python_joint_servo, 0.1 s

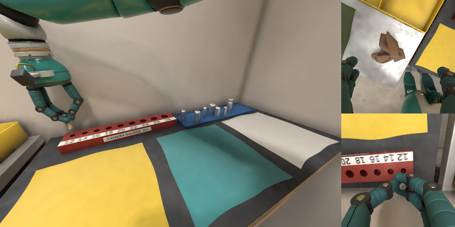R joints 95 25 -81 51 93 -86 -23, 581 -71 935, 0 -6 -100, 37 93 -6, 0, tips 0 -5 144, 12 2 146, -12 1 145. L joints 95 68 -56 101 -73 108 -31, 425 225 1142, 0 0 -100, 0 -100 0, 126, tips 0 75 145, 12 -74 147, -12 -74 147. Torso joints 487. Base. Head -46 25. Camera 172 -66 1077, 63 -65 -42, -72 -70 0
right.servo_j([1.661, 0.442, -1.419, 0.889, 1.624, -1.505, -0.408])
right.gripper.move(0.000)
right.move_thumb(0.000, -0.005, 0.144)
right.move_index(0.012, 0.002, 0.146)
right.move_middle(-0.012, 0.001, 0.145)
left.servo_j([1.651, 1.183, -0.969, 1.767, -1.281, 1.890, -0.547])
left.gripper.move(0.126)
left.move_thumb(0.000, 0.075, 0.145)
left.move_index(0.012, -0.074, 0.147)
left.move_middle(-0.012, -0.074, 0.147)
torso.move(0.487)
base.move(0.000, 0.000, 0.000)
head.move(-0.801, 0.435)

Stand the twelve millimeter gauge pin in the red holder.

right.servo_j([1.652, 0.421, -1.430, 0.875, 1.606, -1.498, -0.405])
right.move_thumb(0.000, 0.005, 0.139)
right.move_index(0.012, -0.005, 0.142)
right.move_middle(-0.012, -0.005, 0.142)
